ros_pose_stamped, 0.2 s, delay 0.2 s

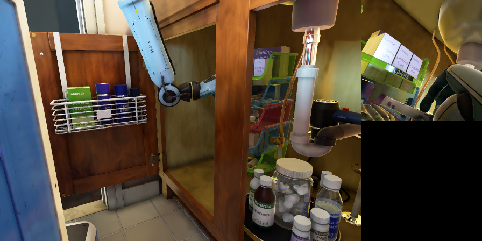R 460 -784 487, -1 -84 -54, -28 -52 81, 6, tips 21 37 128, 21 70 130, 8 52 80, -12 50 71, -25 48 65. Camera -198 -390 584, 94 -24 -24, -25 -97 -3
pose: {position: {x: 0.4598, y: -0.7843, z: 0.4870}, orientation: {x: 0.869, y: -0.128, z: 0.063, w: 0.474}}
gripper: {position: 0.0062}
thumb: {thumb_x: 0.0213, thumb_y: 0.0372, thumb_z: 0.1280}
index: {index_x: 0.0215, index_y: 0.0699, index_z: 0.1298}
middle: {middle_x: 0.0075, middle_y: 0.0524, middle_z: 0.0801}
ring: {ring_x: -0.0121, ring_y: 0.0497, ring_z: 0.0715}
little: {little_x: -0.0253, little_y: 0.0484, little_z: 0.0649}

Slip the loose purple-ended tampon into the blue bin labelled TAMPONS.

pose: {position: {x: 0.4814, y: -0.8116, z: 0.4718}, orientation: {x: 0.846, y: -0.202, z: 0.006, w: 0.493}}
gripper: {position: 0.0000}
thumb: {thumb_x: 0.0214, thumb_y: 0.0400, thumb_z: 0.1269}
index: {index_x: 0.0215, index_y: 0.0671, index_z: 0.1287}
middle: {middle_x: 0.0075, middle_y: 0.0523, middle_z: 0.0797}
ring: {ring_x: -0.0121, ring_y: 0.0496, ring_z: 0.0708}
little: {little_x: -0.0252, little_y: 0.0484, little_z: 0.0645}
